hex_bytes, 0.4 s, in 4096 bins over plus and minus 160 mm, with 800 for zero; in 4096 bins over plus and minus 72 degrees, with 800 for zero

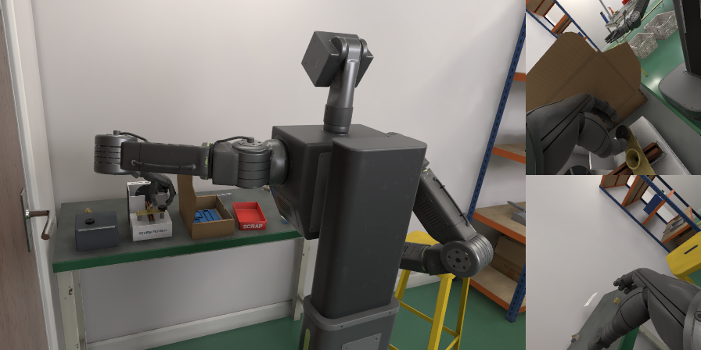R 334 564 1223, -64 -5 76, 77 -4 64, 81, tips 13 -10 103, 18 89 104, 3 90 105, -11 90 102, -24 88 86. L -290 539 1155, 0 100 0, -91 0 -42, 27, tips 13 -20 105, 21 -59 105, 5 -59 105, -8 -34 51, -18 -34 45. Base. Camera 653, 3 34 94, 100 -8 0

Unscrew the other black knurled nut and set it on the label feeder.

7FF8008068008008000008008008008008008008008008008008008008008008007FD7F988E800801A81AA77FE80E8007F47FC8018008008008038038137F9808819800800800
